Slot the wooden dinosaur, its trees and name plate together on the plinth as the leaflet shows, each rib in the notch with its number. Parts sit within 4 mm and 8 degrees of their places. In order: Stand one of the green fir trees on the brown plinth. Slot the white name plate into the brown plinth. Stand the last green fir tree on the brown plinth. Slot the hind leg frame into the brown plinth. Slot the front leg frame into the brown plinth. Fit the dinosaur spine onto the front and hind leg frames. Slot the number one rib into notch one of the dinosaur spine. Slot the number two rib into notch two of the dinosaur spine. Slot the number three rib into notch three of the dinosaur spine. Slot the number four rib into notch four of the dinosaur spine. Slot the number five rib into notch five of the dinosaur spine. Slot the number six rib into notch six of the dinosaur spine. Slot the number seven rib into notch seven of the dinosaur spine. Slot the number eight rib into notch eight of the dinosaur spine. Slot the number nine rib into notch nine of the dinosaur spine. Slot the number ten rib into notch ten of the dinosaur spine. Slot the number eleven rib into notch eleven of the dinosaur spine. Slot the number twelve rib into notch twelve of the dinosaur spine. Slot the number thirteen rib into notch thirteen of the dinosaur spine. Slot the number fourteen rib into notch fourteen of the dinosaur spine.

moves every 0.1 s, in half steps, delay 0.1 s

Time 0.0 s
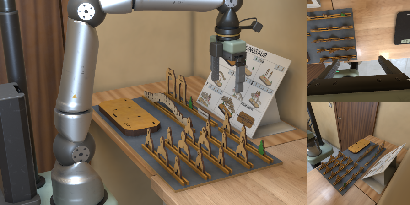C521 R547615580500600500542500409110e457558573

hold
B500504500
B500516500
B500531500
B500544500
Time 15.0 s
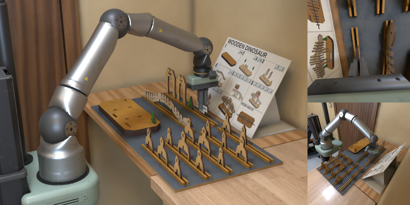C521 R540676701500600500409500458005e465586662

R430456475
R412462474
R400476476
R393488481
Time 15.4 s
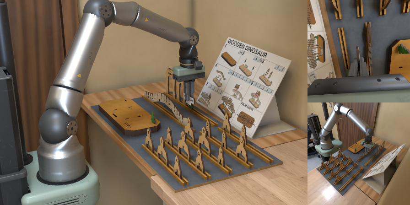C521 R525666697501600500409501458005e452574654

R391496484
R390502491
R389508499
R390510504
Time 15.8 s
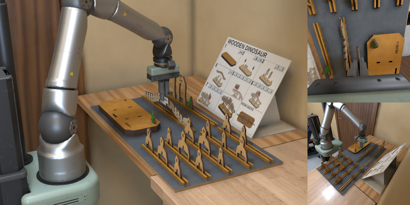C521 R498665693500600500409501458005e436563640

R390508510
R392508517
R397516521
R407526524
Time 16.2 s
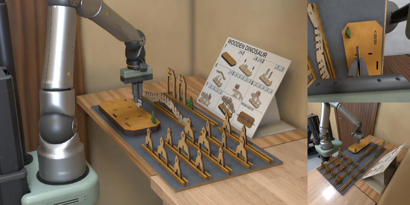C521 R477667695500600500409500458005e430561634

R423530524
R441532521
R460530514
R477524509
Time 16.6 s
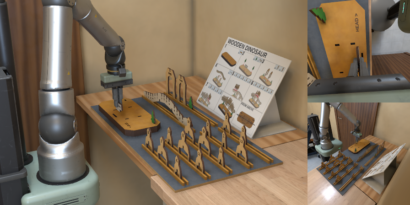C521 R460673700500600500409500458005e427561635

R489514504
hold
hold
hold
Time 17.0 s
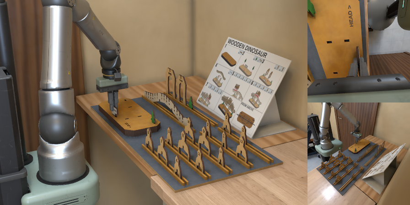C521 R456676701500600500409500458005e426562637

hold
hold
R500506500
R500510500
R500510500
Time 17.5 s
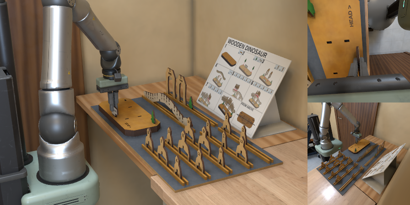C521 R457677701500600500409500458005e426562638

R502506501
hold
R503502503
R503502503
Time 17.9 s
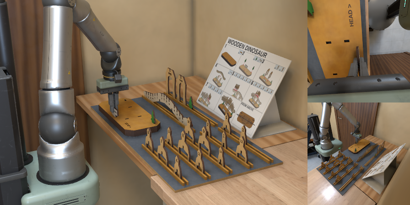C521 R457678702500600500409500458005e426562639

R503502503
R504500501
R504502501
R503506500
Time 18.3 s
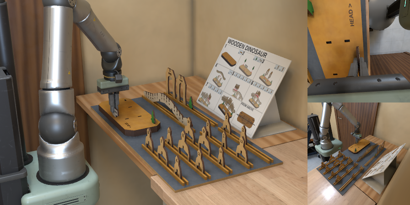C521 R457678702499600500409499458005e427562639

R502510501
R500512500
R500510500
R500506500
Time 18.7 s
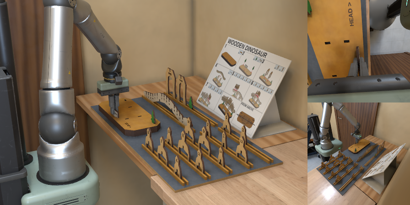C521 R457680702500600500409500458005e427563640

hold
hold
hold
R500500500500500500511
hold
